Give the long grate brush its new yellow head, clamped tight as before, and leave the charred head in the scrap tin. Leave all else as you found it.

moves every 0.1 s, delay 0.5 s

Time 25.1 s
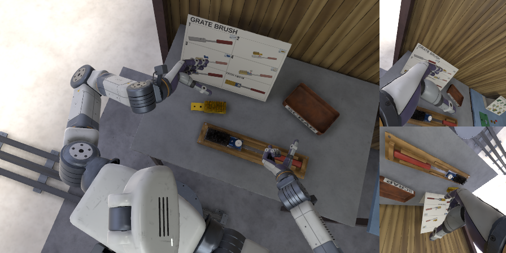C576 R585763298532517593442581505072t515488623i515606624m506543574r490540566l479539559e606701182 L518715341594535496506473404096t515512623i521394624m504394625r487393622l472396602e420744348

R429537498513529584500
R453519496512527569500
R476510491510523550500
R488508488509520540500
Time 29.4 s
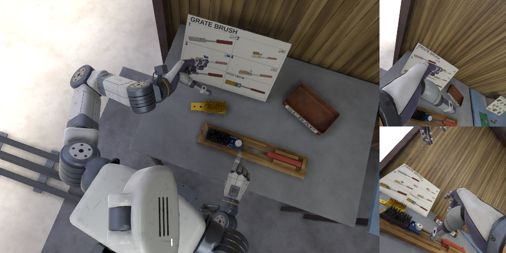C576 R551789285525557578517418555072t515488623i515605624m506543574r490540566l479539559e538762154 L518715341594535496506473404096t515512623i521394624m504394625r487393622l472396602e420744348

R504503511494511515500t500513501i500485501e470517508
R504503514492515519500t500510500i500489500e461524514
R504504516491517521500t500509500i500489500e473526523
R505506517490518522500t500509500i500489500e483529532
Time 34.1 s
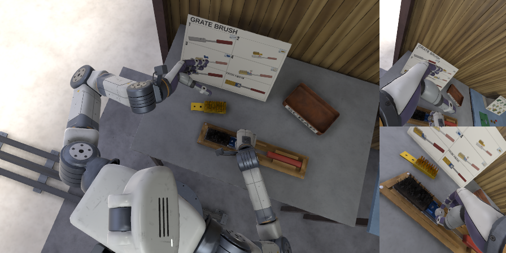C576 R558815310501600499505501600010t515530624i515566625m506543568r490540561l479540555e578775208 L518715341594535496506473404096t515512623i521394624m504394625r487393622l472396602e420744348

R501501501500443501500
R500501501500440501500
R500501501499439501500
R500501501499438501500
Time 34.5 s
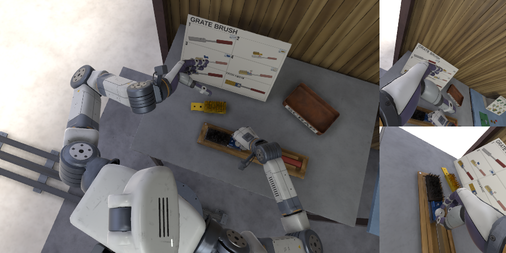C576 R558815310501600499435501576011t515529624i515566625m506544567r490541560l479540554e596758214 L518715341594535496506473404096t515512623i521394624m504394625r487393622l472396602e420744348

R499501501499439500500
R499501501499442500500e483490549
R499501500499451500500
R499501500499465499500
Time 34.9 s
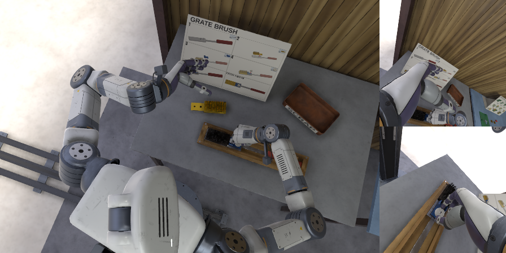C576 R559815310501600501400501506011t516530624i515566625m506544567r490541560l479540554e598753231 L518715341594535496506473404096t515512623i521394624m504394625r487393622l472396602e420744348

R499501500499483499500
Rt497507498m500500501
R500501500499499500500
hold
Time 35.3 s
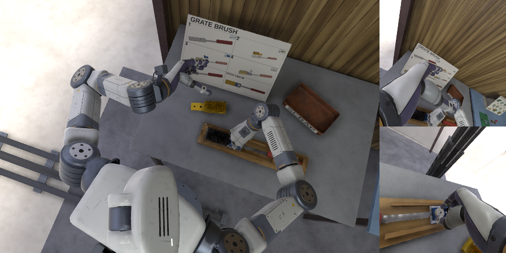C576 R559815311499600501428500431011t516529624i515566625m506544567r490541560l479540554e592751252 L518715341594535496506473404096t515512623i521394624m504394625r487393622l472396602e420744348

hold
Rt500506499i501495499
Rt500502500i501498500
Rt500499500i500501500
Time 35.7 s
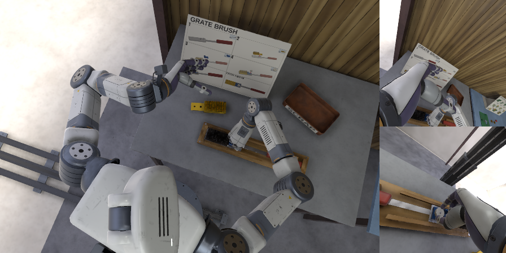C576 R559815310500600500445500417011t516529624i515566625m506544568r490541560l479540554e589749258 L518715341594535496506473404096t515512623i521394624m504394625r487393622l472396602e420744348

R499500500500502500500t500497500i500503500
R499498500500513500500t499496500i499505500
R499495500500527500500t500494500i500505500m500500502r500500502l500500502
R500494500500543500500i500502500r500500503
R501495500500554500500m500500502r500501503e518505459
R501497499500559500500m500500502r500500502l500500502e518504451
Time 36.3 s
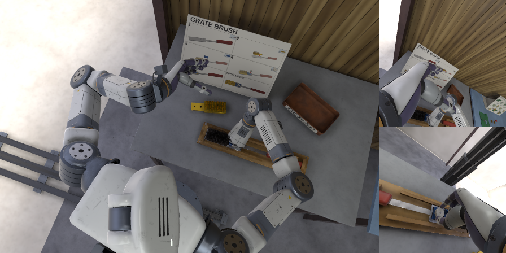C576 R559815310500600500445500416013t515528624i515567625m506544568r490541560l479540554e589749258 L518715341594535496506473404096t515512623i521394624m504394625r487393622l472396602e420744348

R501499500500561500500m500500502r500500502
R500500500500561500500m500500502l500500502
R500500500501562500500m500500502r500500502
R499499500501560500500m500500502e502506449
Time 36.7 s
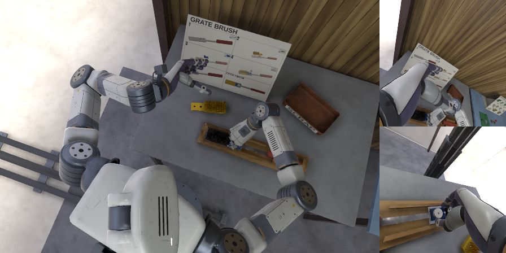C576 R558813311500600500414500448021t515522624i515572625m506544570r490541563l478540556e592751251 L518715341594535496506472404096t515512623i521394624m504394625r487393622l472396602e420744348

R499499500501559501500e485524452
R498500501501557500500m500500501l501499501e464544457
R500500500501556499500e456547466
R501500500501558499500
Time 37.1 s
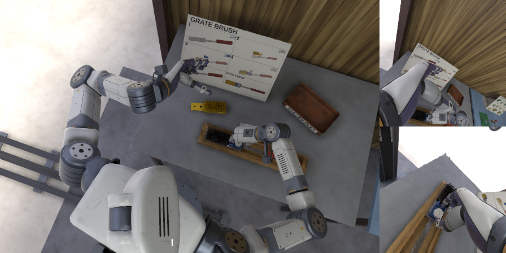C576 R559813311501600499405501530021t515522624i515571625m506544572r490541565l478540558e598752231 L518715341594535496506473404096t515512623i521394624m504394625r487393622l472396602e419744348

R501500501500560499500
R500500501500561499500
R500500501500562498500
R500500501500563498500
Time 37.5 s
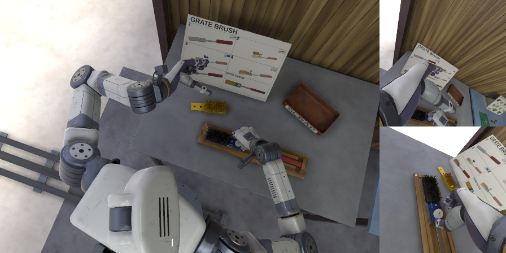C576 R558813311499600499457501590021t515522624i515571625m507544574r490541566l479539559e593761213 L518715341594535496506473404096t515512623i521394624m504394625r487393622l472396602e419744348

R500500500499562499500e435524538
R500500500499561499500e444514545
R500499501499561498500
R499501501499554499500
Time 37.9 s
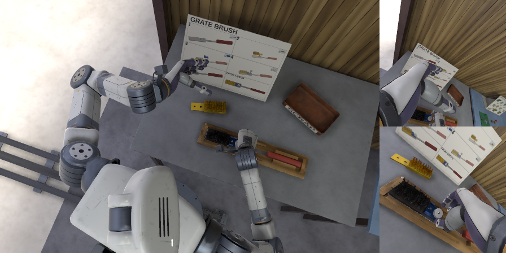C576 R559813310498600500538501593021t515522624i515571625m507544574r490541566l479539560e573778208 L518715341594535496506473404096t515512623i521394624m504394625r487393622l472396602e420744348

R498504500499544499500e471497538
R498505500498527499500e490496523
R500505500e498498511
R500504500e499500502
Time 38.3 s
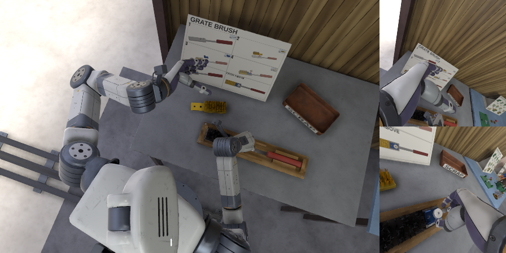C576 R559813311499600501595501532021t515522624i515571625m507544574r490541566l479539560e547789220 L518715341594535496506473404096t515512623i521394624m504394625r487393622l472396602e420744348

R500502500500500500500e500501500
hold
hold
hold
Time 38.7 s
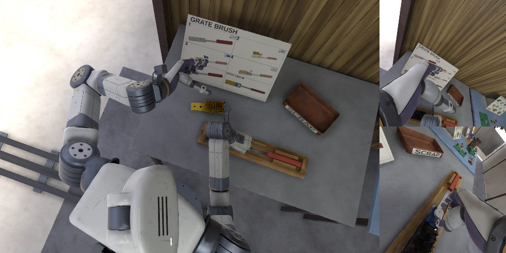C576 R559814311500600500598500479021t515522624i515571625m507544574r490541566l479539560e534788236 L518715341594535496506473404096t515512623i521394624m504394625r487393622l472396602e420744348

Rt500505500i500495500
hold
Rt500505500i500495500
R500501500500498500500t500505500i500495500
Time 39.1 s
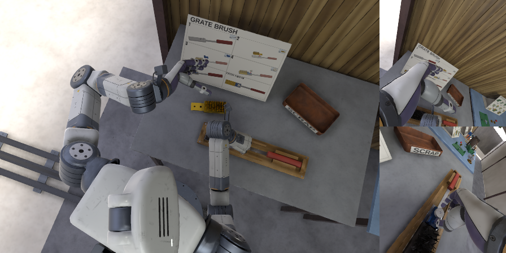C576 R559815311500600500598500479021t515522624i515571625m507544574r490541566l479539560e534788236 L518715341594535496506473404096t515512623i521394624m504394625r487393622l472396602e420744348

R500501500500487500500t500502500i499500500
R500500500500473500500t500505499i500495499r500500499l500500499
R501500499500457500500t501509497i502489497m500500497r500500497l500500498e535501463
R501500499500446500500t501513496i503485495l501500497
R501500499500440500500i502486496m500500497r500500497e557489453
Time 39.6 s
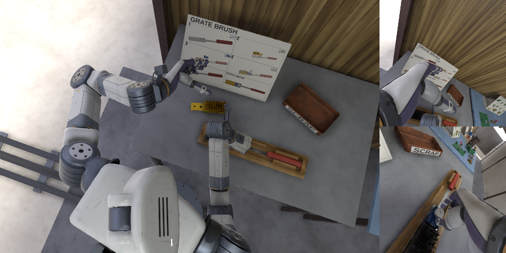C576 R559815311500600500598500479015t515526624i515568626m507544574r490541566l479539560e534788236 L518715341594535496506473404096t515512623i521394624m504394625r487393622l472396602e420744348

R500500500501439501500t500514496m500500497r500500497l501500497
R500500500501439501500m500500497
R500500500500438501500t499513496i502487496m500500497r499500497l500500498e568463473
R500500500500439501500t499513497m500500497r499500497l500500498
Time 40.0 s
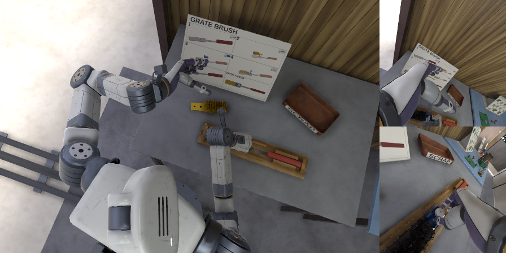C576 R559815311500600499599500513012t516528624i515566625m507544573r490541565l479539559e541789227 L518715341594535496506472404096t515512623i521394624m504394625r487393622l472396602e420744348

R500501499500440501500
R501501499501444502500i502486496m500500497r500501497l500501498
R501500500501447502500
R500500500500448501500e535461528
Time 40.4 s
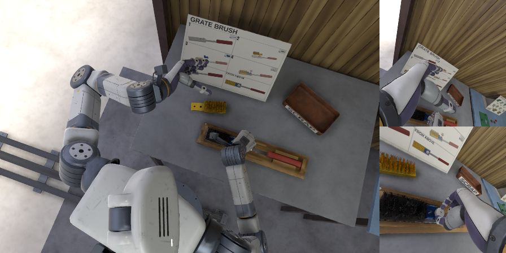C576 R559815311500600499556500583010t517529624i515565625m507544569r491540561l480539555e565782211 L518715341594535496506473404096t515512623i521394624m504394625r487393622l472396602e420744348

R501501500500447501500m500501498r500501499l500501499e527467536
R502501500499446501500
R501501501500444501500
R500501501500441501500r500501499l500501499
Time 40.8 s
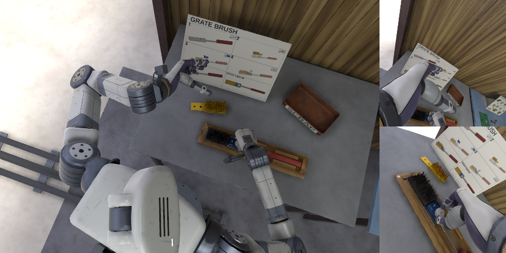C576 R558815310501600499475501597010t515529624i515565625m507544565r490540558l479539553e589765209 L518715341594535496506473404096t515512623i521394624m504394625r487393622l472396602e419744348

R500501500499439501500
R500501501499438500500
R500501501499438500500
R500501501499443500500e483490548
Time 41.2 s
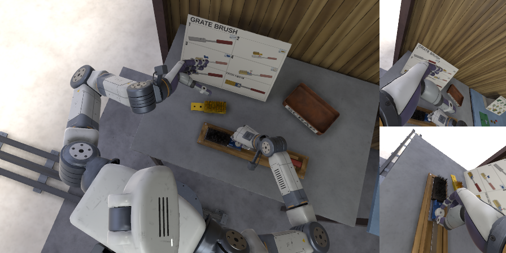C576 R559815310501600500416501554011t515529624i515565625m507545563r490542557l478541551e599753222 L518715341594535496506473404096t515512623i521394624m504394625r487393622l472396602e420744348

R500501500499452499500
R500501500499466499500
R500501500499482499500t498509497i502489497l500500501
Rt497505498i501493498m500500501r499500501
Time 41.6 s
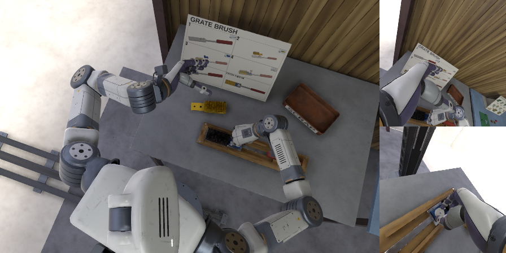C576 R559815310500600501404500473011t516529624i515565625m507545563r490542556l478542550e595752243 L518715341594535496506473404096t515512623i521394624m504394625r487393622l472396602e420744348

Rm500499503r500500502l501499502
Rt499506499m500499504r500499503l501499503
R499501501t500505499i501494499m500500502l501500501
Rt500502500i501498500m500500499r500500499l500500499
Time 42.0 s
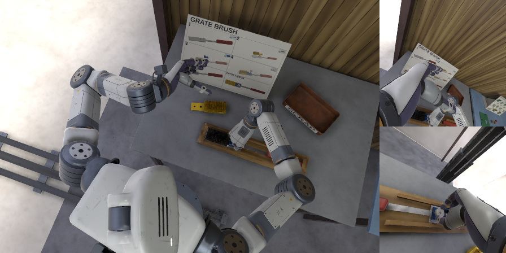C576 R559815310500600500441500419011t516529624i515565625m507545563r490542556l478542550e590749257 L518715341594535496506473404096t515512623i521394624m504394625r487393622l472396602e420744348

Rt500499500i500501500
Rt500497500i500502500m500500498l499500499
R500500500500501500500t499495500i499504500m500501499
R500498500500511500500i500504500
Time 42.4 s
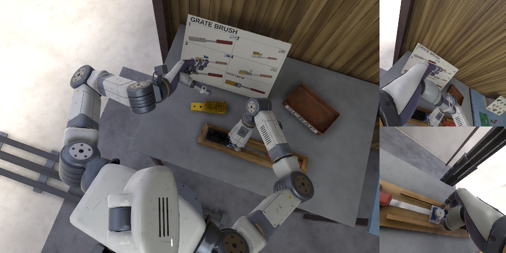C576 R559815310500600500445500416011t514528624i515565625m507544565r490542558l478541553e589749259 L518715341594535496506473404096t515512623i521394624m504394625r487393622l472396602e420744348

R500494500500524500500m500500502r500500502l501500501
R500494500500540500500t500499500i500502500m500499506
R501495500501552500500m499498507r500499506l501498505e518505459
R501497499501559500500t501499500m499499507r500499504l500499504e519505450
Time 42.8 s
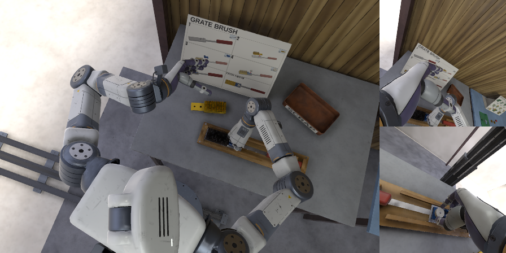C576 R559815311500600500445500416015t515526624i515567625m507544564r490542557l478541552e589749259 L518715341594535496506473404096t515512623i521394624m504394625r487393622l472396602e420744348

R501498499500561500500m500500502r500500504
R500500499500561501500m500500502r500500502l500500502
R500500500501562500500m500500502r500500502
R500500500501560500500r500500502l501500502
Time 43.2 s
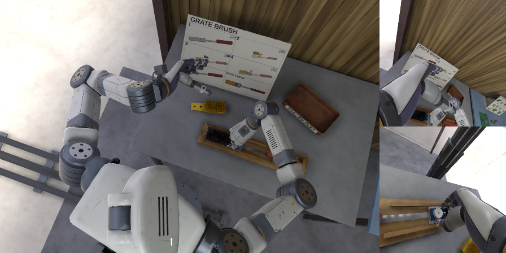C576 R558813311501600499417500445020t514523624i515571625m507544568r490542559l478541553e592750253 L518715341594535496506473404096t515512623i521394624m504394625r487393622l472396602e419744348

R498499500501558500500m500501502r500500502e489520452
R498500500502557500500m500501501r500499501e467542455
R499500500501557500500l500499501e456549463
R501500500501557499500
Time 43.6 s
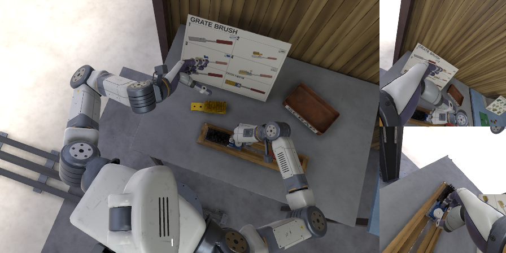C576 R559813310500600499404501527020t515522624i515572625m506543572r490541564l478540557e598752232 L518715341594535496506473404096t515512623i521394624m504394625r487393622l472396602e419744348

R500500501500560499500e447543488
R500500501500561499500
R500500501500562499500
R501499500500562498500
